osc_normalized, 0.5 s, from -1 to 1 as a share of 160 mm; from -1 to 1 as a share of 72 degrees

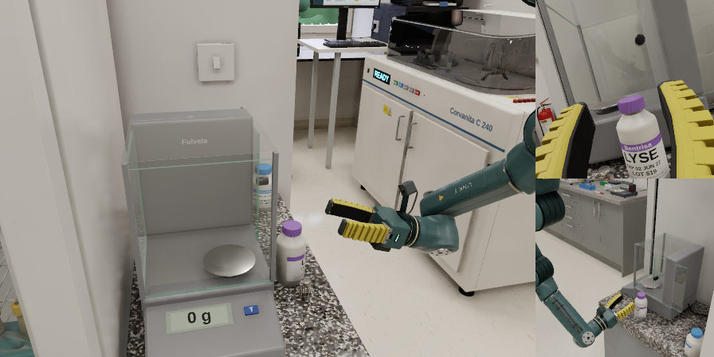R 277 -79 129, 96 -4 29, -4 -100 0, 58. Camera 564 558 529, -21 -88 -43, -97 23 2

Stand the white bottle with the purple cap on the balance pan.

[0.438, -0.014, -0.033, 0.000, 0.000, 0.000, -0.24]
